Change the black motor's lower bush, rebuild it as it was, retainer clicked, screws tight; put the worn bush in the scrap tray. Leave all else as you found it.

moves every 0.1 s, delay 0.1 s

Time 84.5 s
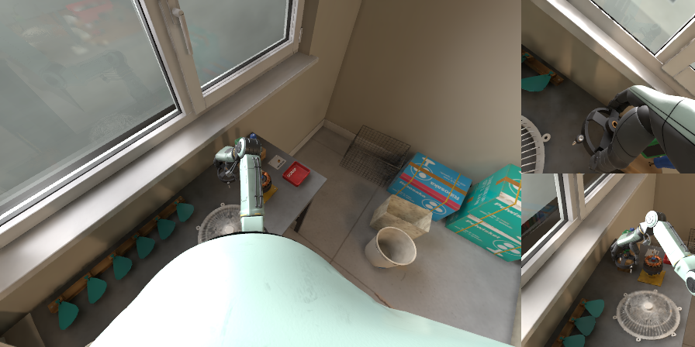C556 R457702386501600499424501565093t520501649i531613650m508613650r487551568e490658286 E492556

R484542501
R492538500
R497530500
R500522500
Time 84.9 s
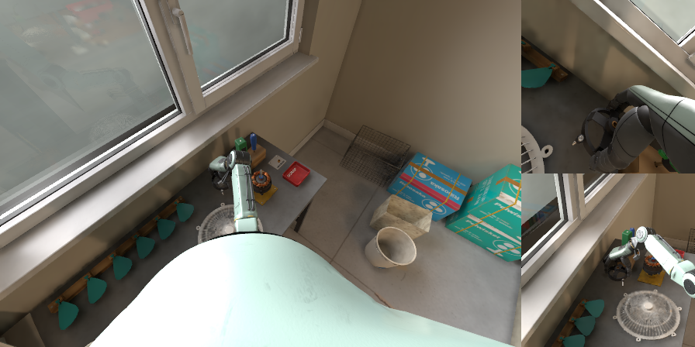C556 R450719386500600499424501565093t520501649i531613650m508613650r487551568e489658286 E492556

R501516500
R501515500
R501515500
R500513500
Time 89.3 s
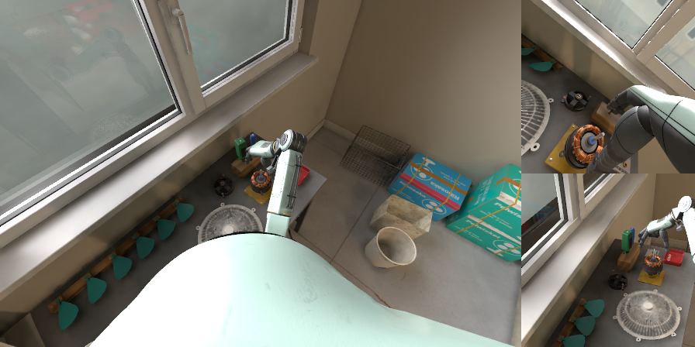C556 R496689383499600500424499565112t519490648i530622650m508622650r487548580e504657287 E492556

R499531500
R499531500
R500531500
R501528500
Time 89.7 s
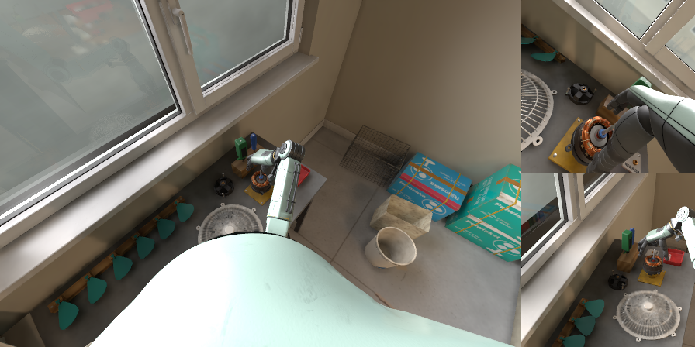C556 R497702383500600500424500565112t519490648i530622650m508622650r487548580e504658285 E492556

R500524499
R500516499
R500507500
R500501500
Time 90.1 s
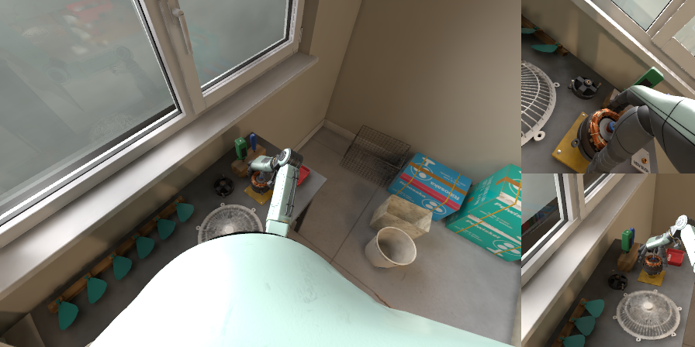C556 R497710383500600500424500565112t519490648i530622650m508622650r487548580e504659284 E492556

hold
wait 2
Rt500504500i500497500m500496500
Rt500508500i500493500m500493500
Rt500510500i500491500m500490500
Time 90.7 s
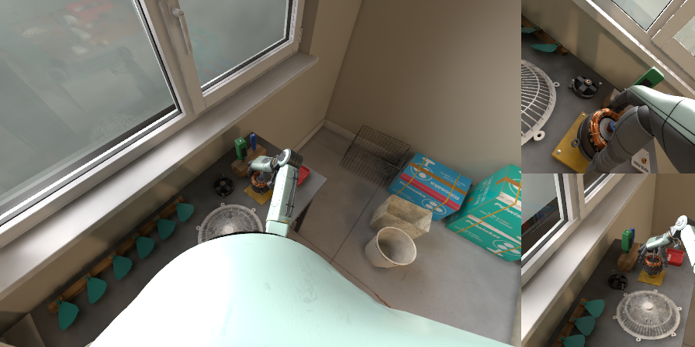C556 R497710383500600500424500565104t520495649i530618650m508618650r487548580e504659284 E492556

Rt500510500i500490500m500490500
Rt500505500i500490500m500495500
Rt500499500i500496500m500495500
Rt500507501i500499500m500497500
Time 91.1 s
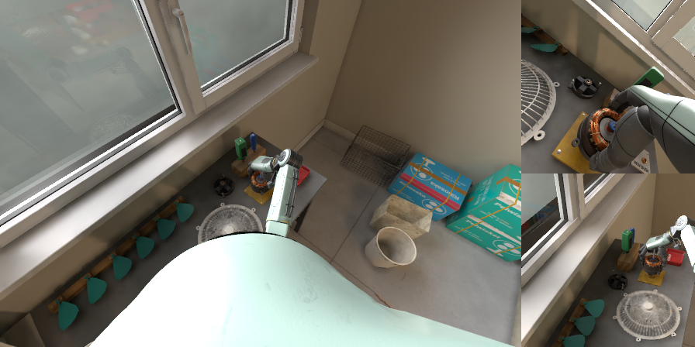C556 R497710383500600500424500565090t520500649i530609650m508609650r487548580e504659283 E492556

Rt501522500i500493500m500491499r500500497
Rt501536498i499486500m500486498r500500496
Rt502540496i499483500m500483498
Rt502539496i499481500m500481498r500500496
Rt502538496
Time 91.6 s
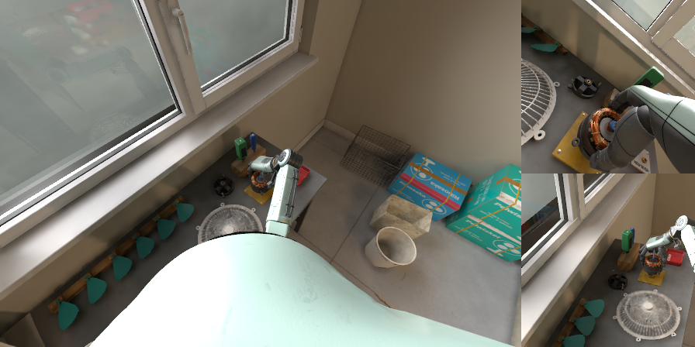C556 R497710383500600500424500565085t520504649i531608650m508608650r487548576e504659284 E492556

Rt502537497i499482500m500482498r500500497
Rt501536497i499483500r500501497
Rt501535497m500483498r500501497
R500492500t502538496i498482500m500482498r500501497
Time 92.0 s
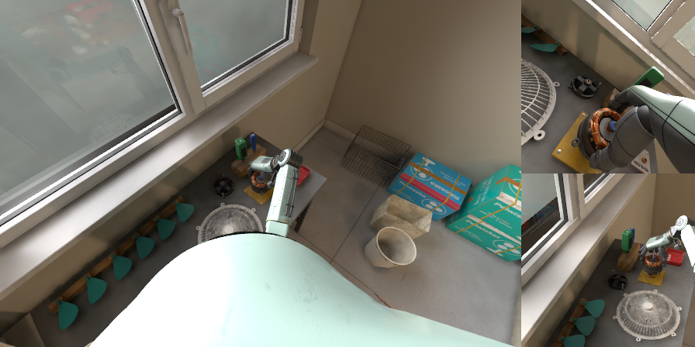C556 R497710383500600500424500565085t520503649i531608650m508608650r487549572e504659284 E492556

R500479500t502539496r500501497
R500467501m499481498
R500458500i498481500r500501498
R500456499r500502499
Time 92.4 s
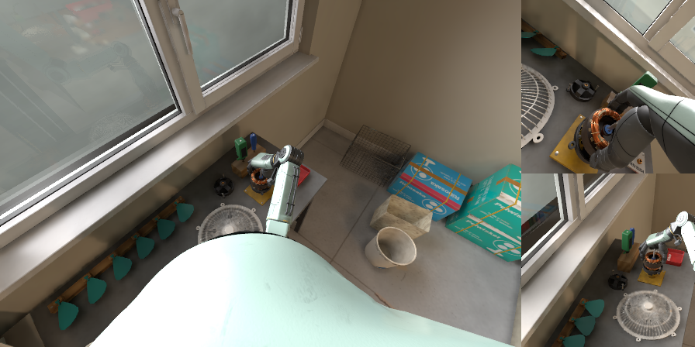C556 R497701383500600500424500565085t520504649i531609650m508609650r487550568e504658284 E492556

R500457500
R500459500
R500459500
R504467491
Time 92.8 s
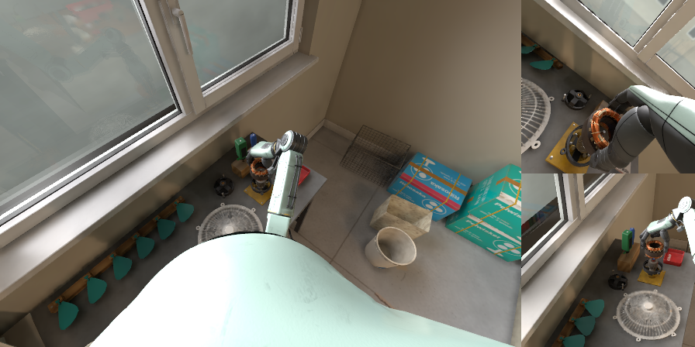C556 R497683383500600500424500565085t520504649i530609650m507609650r487552568e505656289 E492556

R512481475
R518496462
R520506458
R520511458
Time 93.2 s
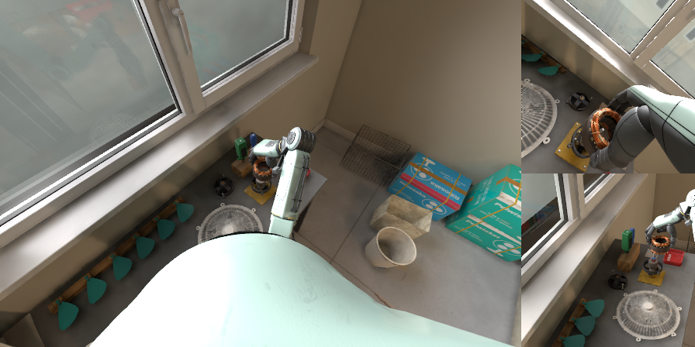C556 R502677371500600501424500565085t520504649i530609650m507609650r487552568e506660280 E492556

R520514458
R519518461
R517525464
R514533471
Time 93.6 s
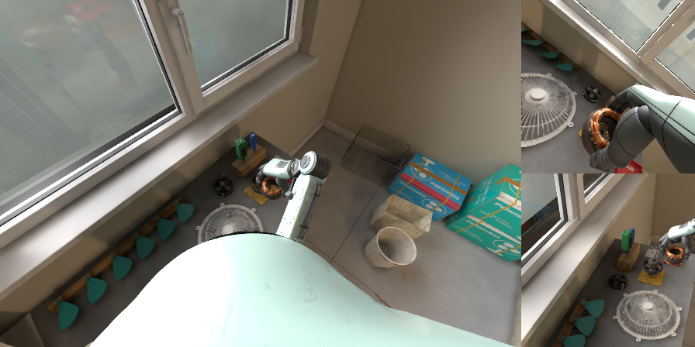C556 R511685354500600501424499565085t520504649i530609650m507609650r487552568e504664265 E492556

R509539480t501538496m501481497
R504544489
R501546496
R500543499
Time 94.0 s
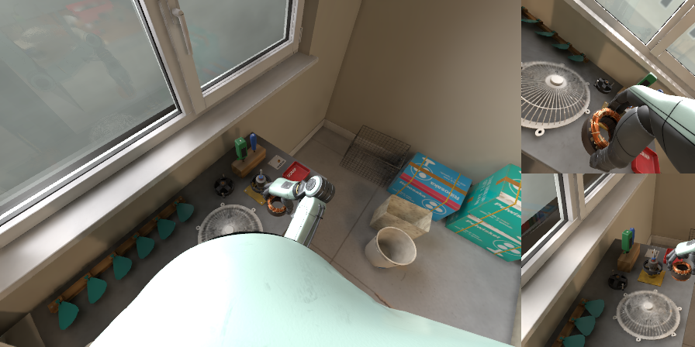C556 R514704346499600500424500565085t520504649i531609650m508609650r487552568e501666256 E492556

R500536500
R500527500
R500517499
R500511499
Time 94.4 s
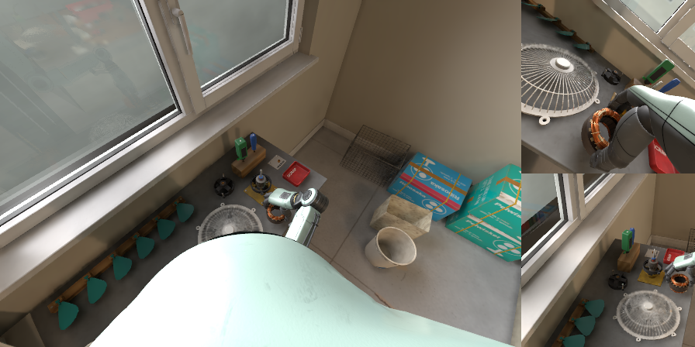C556 R514720346500600499424500565085t520504649i531609650m508609650r487552568e500666255 E492556

R500509500
R499505500
R499501500
hold
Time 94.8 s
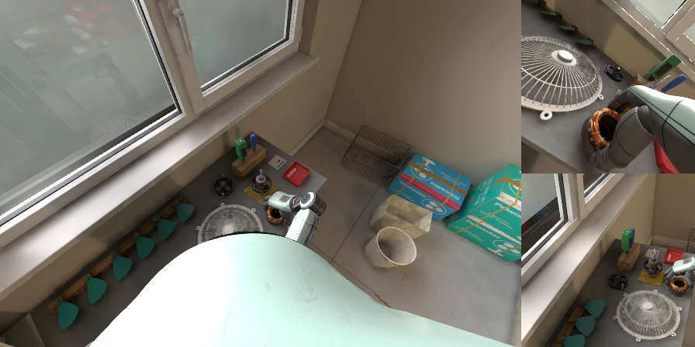C556 R514724346500600500424500565085t520504649i531609650m508609650r487552568e500666255 E492556

R500498499
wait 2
R500500500t500529498i499485500m500485498
Rt500510500i500495500m500495500
Rt500499500i500501500m500501500
hold
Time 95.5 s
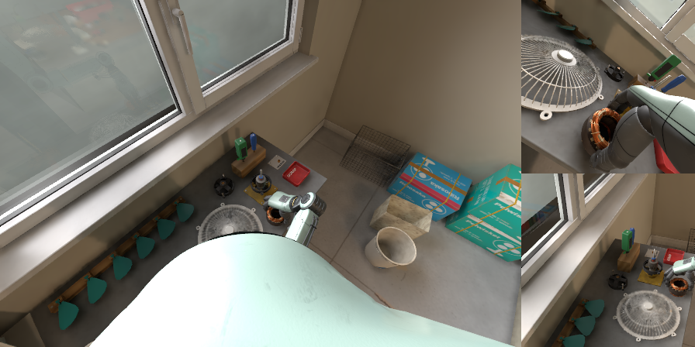C556 R514724346500600500424500565088t520502649i531609650m508609650r487552568e500666255 E492556

Ri500501500m500501500
Rt500500501i500501500m500501500
Rt500498500i500503500m500503500
Rt500494500i499507500m500507500r500498503
Rt500491499i499508500m500509500r500497507
Rt500493500i500506500r500497508
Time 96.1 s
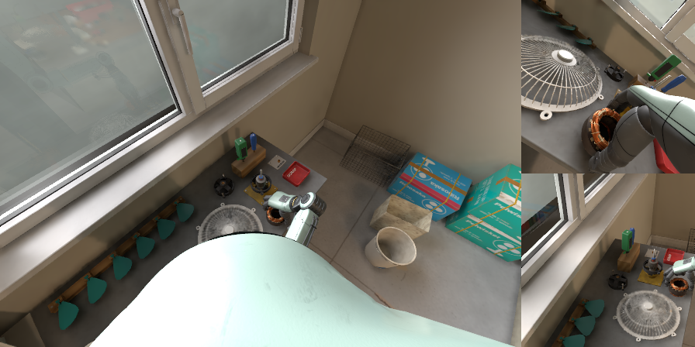C556 R514724346500600500424500565103t520495649i530618650m508617650r487550571e500666255 E492556

Rr500499507
Rr500499505
hold
Rr500500502
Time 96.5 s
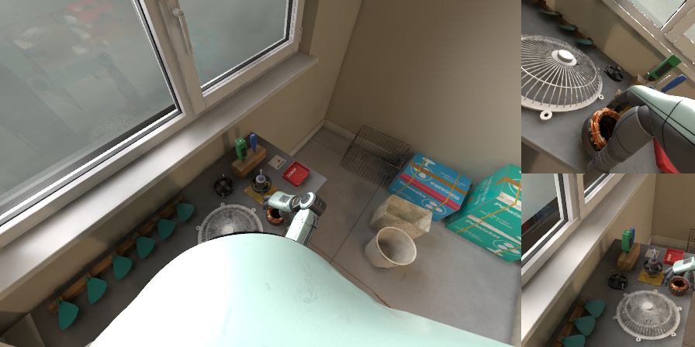C556 R514724346500600500424500565109t520492649i531620650m508620650r487548579e500666255 E492556

hold
hold
R500491500t500502500i500497500m500496500
R500481500t500506500i500493500m500493500
R500475500t500509500i500491500m500490500
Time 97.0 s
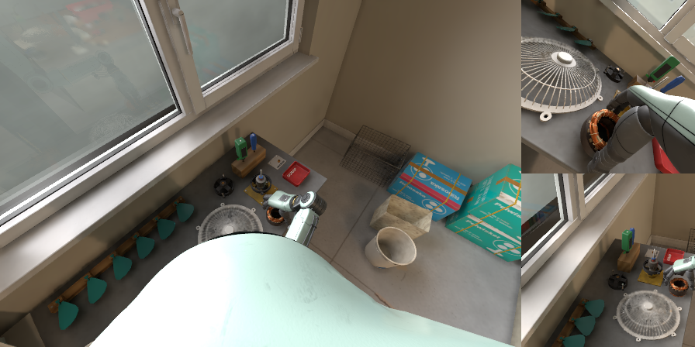C556 R514720346500600500424500565102t520495649i531616650m508617650r487549579e500666255 E492556

R498473501t500510499i500490500m500490500
R487469509t500510500i500490500m500489500
R474467518t500509500i500489500m500489500
R467470525t500510500i500490500m500494500
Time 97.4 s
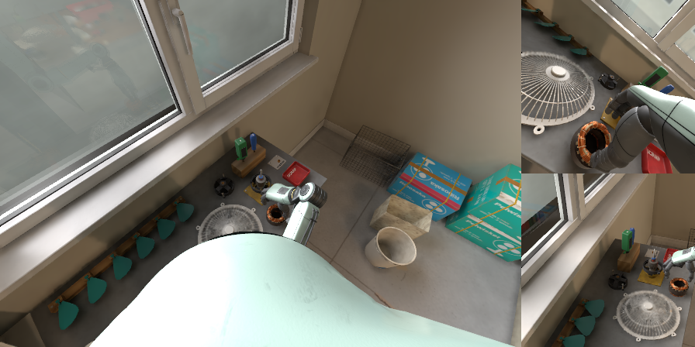C556 R509706350500600500424500565077t520507649i531603650m508603650r487549579e500666258 E492556

R466474530t500508500i500496500m500495500
R474474536t500502500i500497500m500496500
R483474542t500502500
R492475545t500504500i500496500r500500499
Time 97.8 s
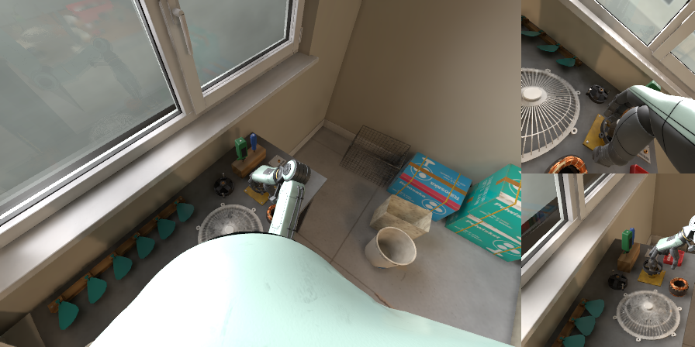C556 R497695366501600500424501565065t520513649i531597650m508597650r487549579e502663271 E492556

R497477545t499500500i500499500r500500501
R500481537t500501500m500499500
R502486526m500499500r500500501
R502492514i500501500m501500500
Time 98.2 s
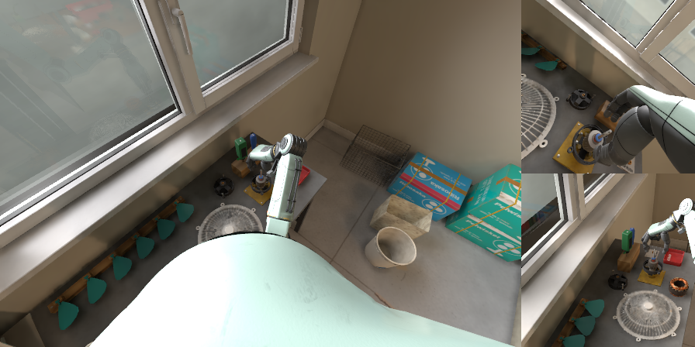C556 R496687382500600499424501565061t519516649i531596650m508596650r487549580e505657287 E492556

Rm500501500
hold
hold
hold
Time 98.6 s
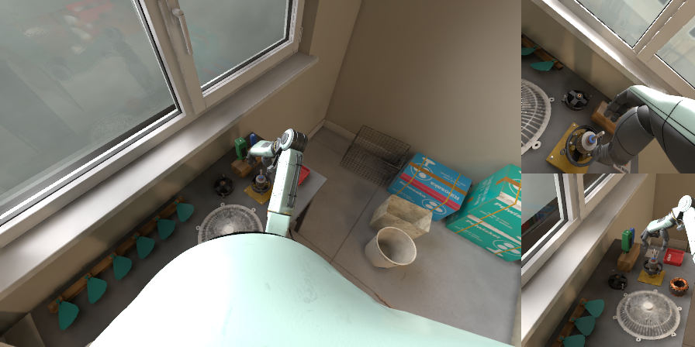C556 R497686383500600500424500565062t520516649i531597650m508597650r487549580e505657288 E492556

R500513500
R501525500
R500532499
R500532499
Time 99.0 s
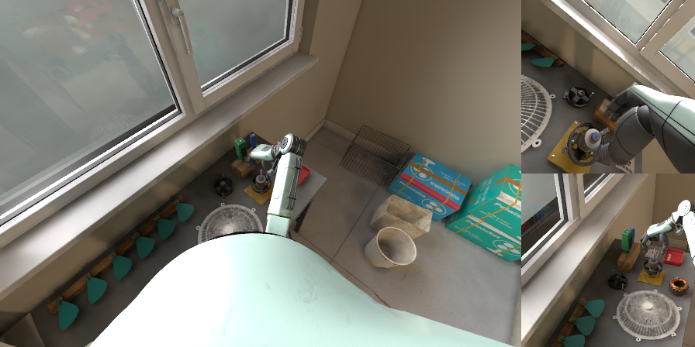C556 R497695383500600500424500565062t520516649i531597650m508597650r487549580e504658286 E492556

R500530499
R500526500
R500522500
R500518499
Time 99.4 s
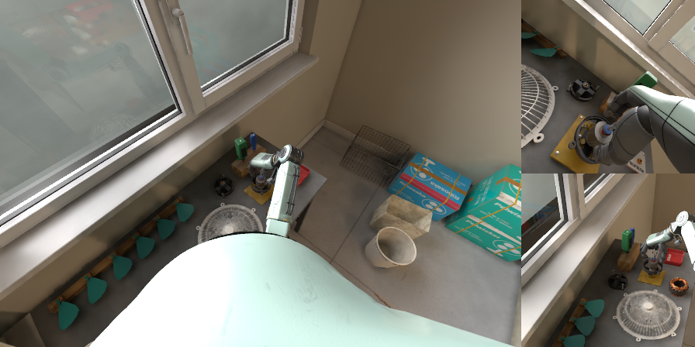C556 R497707383500600500424500565062t520516649i531597650m508597650r487549580e504659284 E492556

R500510499
R500503500
hold
hold
hold
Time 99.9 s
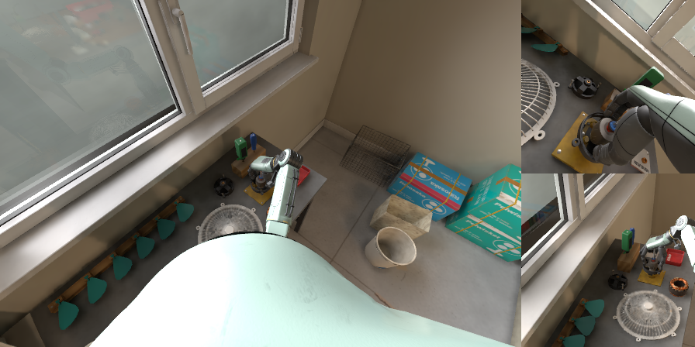C556 R497710383500600500424500565062t520516649i531597650m508597650r487549580e504659284 E492556

Rt500503500i500496500m500496500
Rt500507500i500493500m500493500
Rt500510500i500490500m500490500
Rt500511500i500489500m500490500
Rt500504500i500494500m500495500
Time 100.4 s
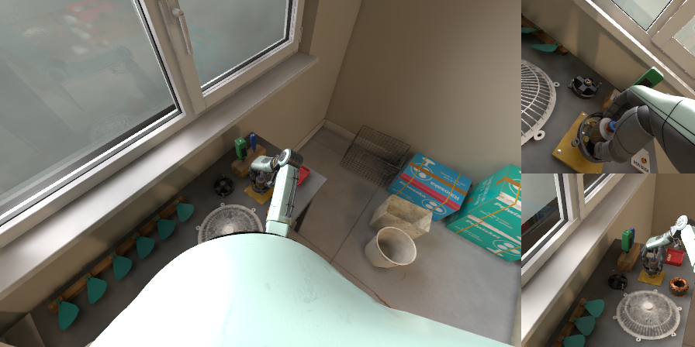C556 R497710383500600500424500565044t520524649i531587650m508587650r487549580e504659284 E492556

Rt500500499i500499500m500499500
Rt500507498i499497499m500498499r500500498
Rt501515497i499493498m500494498r500500496
Rt501520496i499490498m500491497
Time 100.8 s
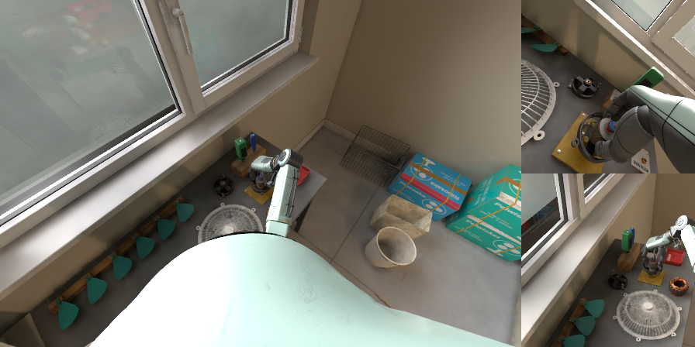C556 R497710383500600500424500565042t519525648i531586650m508586650r487549578e504659283 E492556

Rr500500496
Rt502519496i499489498m500491497r500500497
Rr500500497
Rr500500497
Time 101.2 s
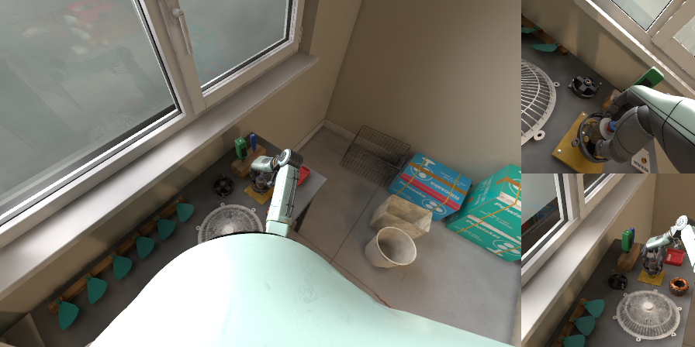C556 R497710383500600500424500565041t519526648i531586650m508586649r487549574e504659284 E492556

Rr500501497
hold
R500491500r500501497
R500477500
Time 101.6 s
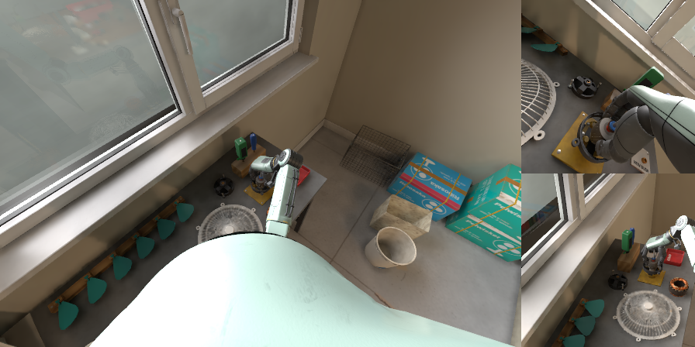C556 R497709383500600500424500565041t520526648i531585650m508586649r487550571e504659283 E492556

R500464500
R500456500r500501498
R490462501
R472477502
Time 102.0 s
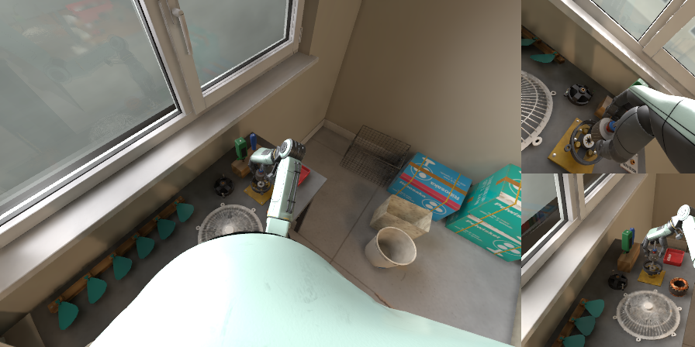C556 R495693383500600501424500565041t520525648i531585650m508586649r487551568e504658286 E492556

R457493503
R452503504
R451508504
R452510503
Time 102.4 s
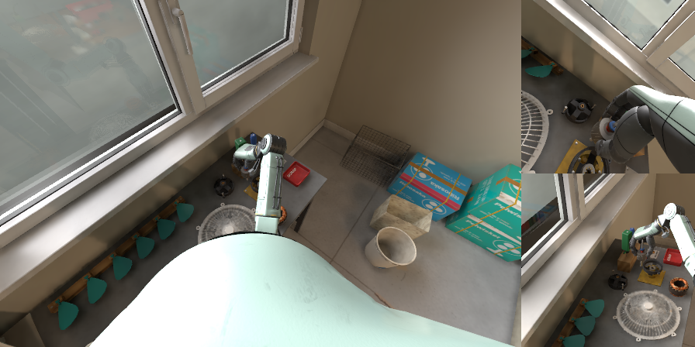C556 R476693385501600499424501565041t520525648i531585650m508586649r487551567e497658286 E492556

R453510503
R453510503
R459507503
R468505502
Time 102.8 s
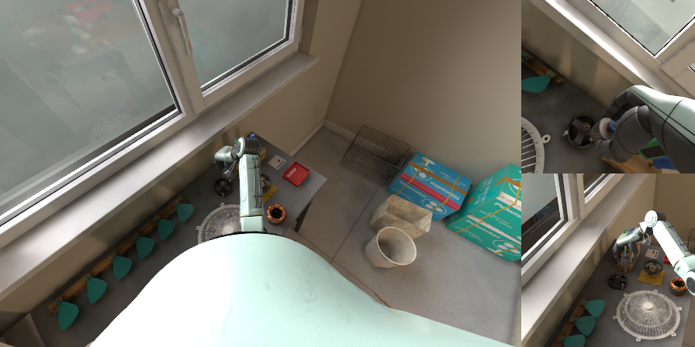C556 R456698386501600499424501565041t520525648i531585650m508586649r487551567e491658287 E492556

R481503502
R493500501
hold
hold
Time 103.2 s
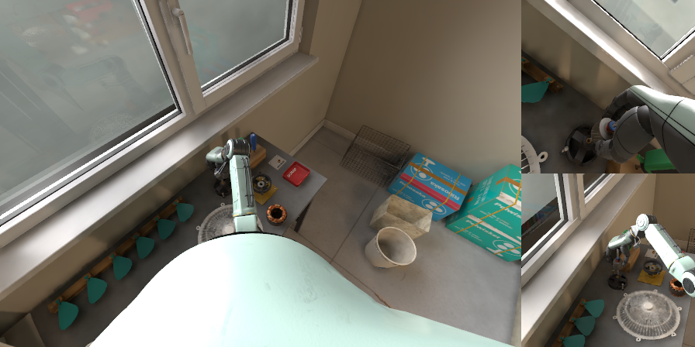C556 R450699387500600500424500565041t520525648i531585650m508586649r487551567e489658287 E492556

hold
hold
R500500499
R500502500
R500503500
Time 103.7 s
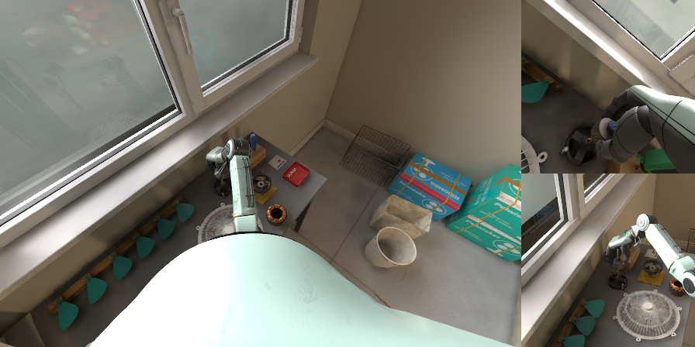C556 R450700386500600500424500565041t520525648i531585650m508586649r487551567e489658287 E492556

R500503500
R500504500
R500504500
R500504499
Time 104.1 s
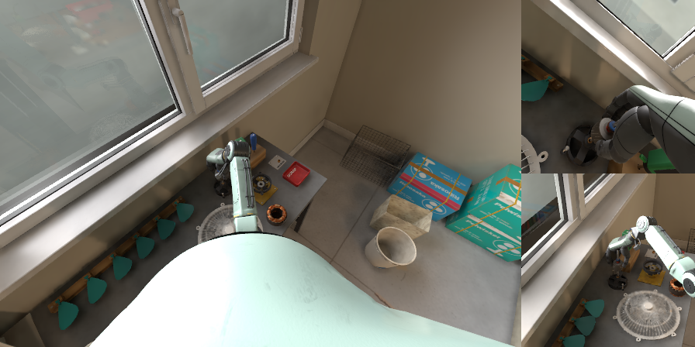C556 R450702387500600500424500565041t520525648i531585650m508586649r487551567e489658287 E492556

R501504499
R500504500
R500504500
R500503500t503519496m499491498r500501500
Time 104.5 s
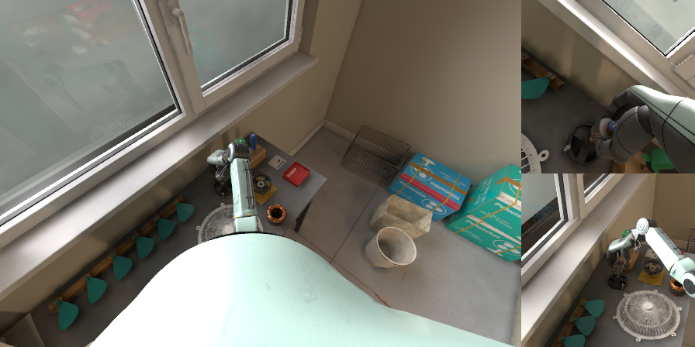C556 R450705387500600500424500565041t520525648i531585650m508586649r487551567e489658286 E492556

R500503500
R500504499
R500504499
R500504500
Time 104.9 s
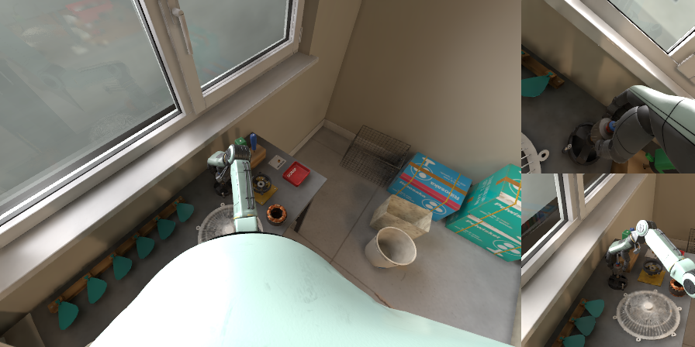C556 R450707386500600500424500565041t521525649i531585650m508585650r487552567e489658286 E492556

R500504500
R500503500
R500504499
R500504499
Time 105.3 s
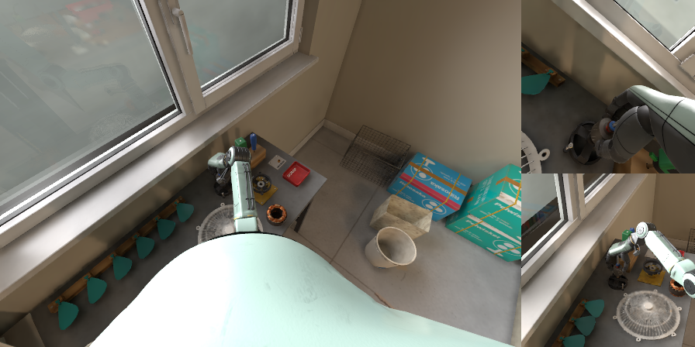C556 R450710387500600500424500565041t521525649i531585650m508585650r487552567e489658286 E492556

R500504499
R500503500
R500504500
R500503500
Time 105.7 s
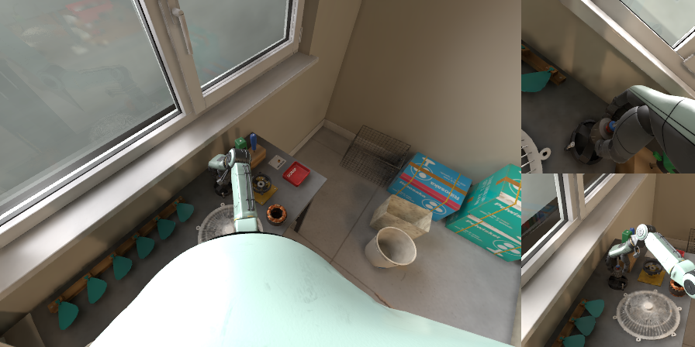C556 R450712387500600500424500565041t521525649i531585650m508585650r487552567e489658286 E492556

hold
hold
R500500500t501517497i499491498m500493498
Rt500507499i500496499m500497499
Rt500499500i500501500m500501500
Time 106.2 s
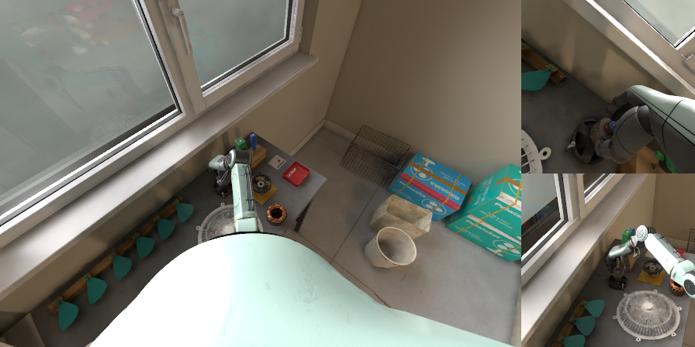C556 R450713387500600500424500565042t521524649i531586650m508586650r487552567e489658286 E492556

hold
Ri500501500m500501500
R501500499t500499500i500501500m500501500
Rt500498500i500502500m500502500
Rt500494500i500507500m500507500r500499502
R500500500t499492500i499510500m500509500r500498506
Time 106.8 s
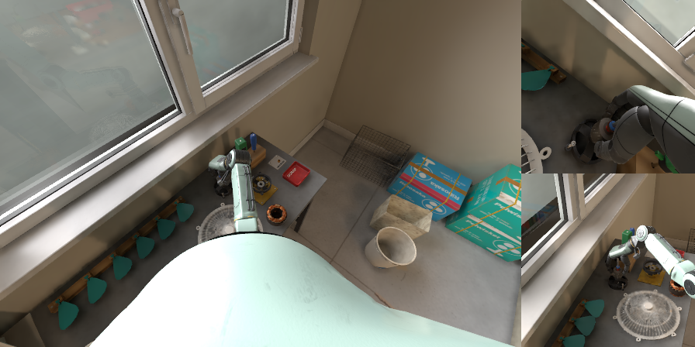C556 R450713387500600500424500565047t521522649i531589650m508588650r487552567e489658286 E492556

Rt499494500i500507500r500499506
Ri500503500r500499507
Rr500499506
R500499500r500498505
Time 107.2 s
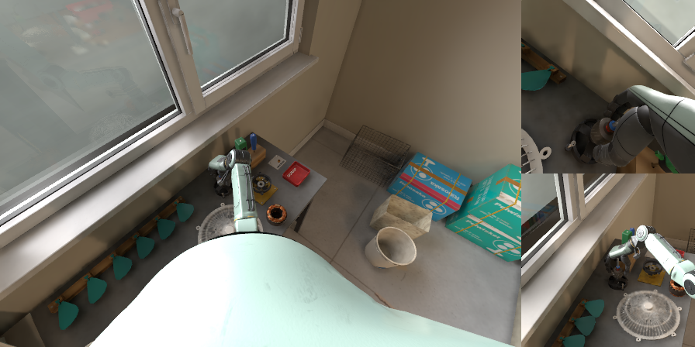C556 R450713387500600500424500565062t520515649i531597650m508597650r487550575e489658286 E492556

R500486500r500499503
R500469500
R500457500
R500452500
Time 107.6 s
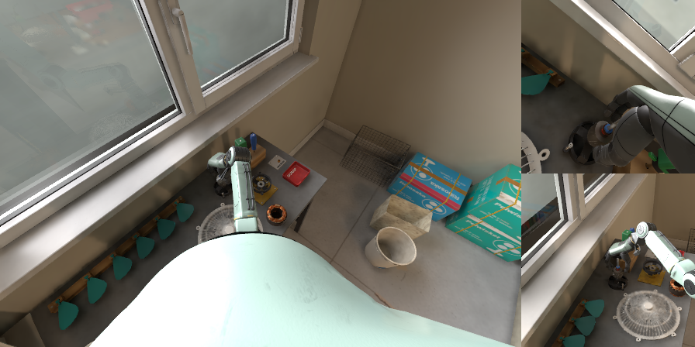C556 R450704387500600500424500565063t520515649i531597650m508597650r487548579e489658286 E492556

R500458500
R500468500
R500482500
hold
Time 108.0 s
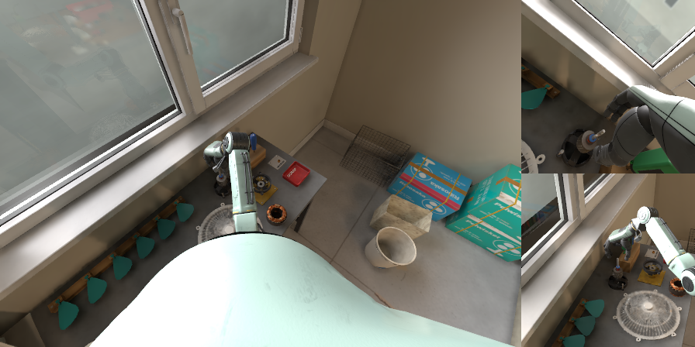C556 R450688387500600501424500565063t520515649i531597650m508597650r487548579e488657289 E492556

hold
hold
R500499500
Rt500499500i499503500m500497499
Rt500491501i496512501m499480489
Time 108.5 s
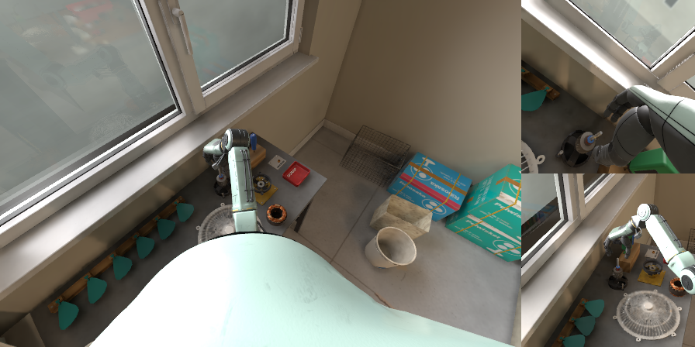C556 R450687387500600500424500565063t520515649i531597650m508596650r487548579e488656290 E492556

Rt500481501i494520501m499465470
Rt500477499i491523498m500463451
Rt500481498i493515497m500477458
Ri497508498m501492472
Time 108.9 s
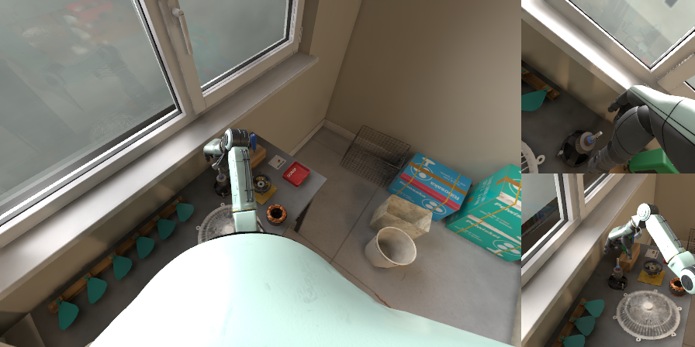C556 R450687387500600500424500565078t519491649i522623649m507554602r487548579e488656290 E492556

Ri498502499m501497492
Rm501500494
hold
R504502500t500507501i499498500
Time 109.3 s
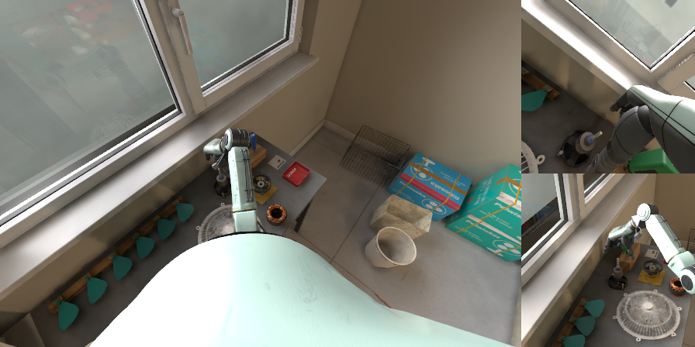C556 R450687387500600500424500565081t519487647i520622649m508553590r487548579e488656290 E492556

R514506499t500511501i499495500
R523509498t500513501i500493500
R526511498500500501500t500511500i500494499
R527512498t500510500i500495499
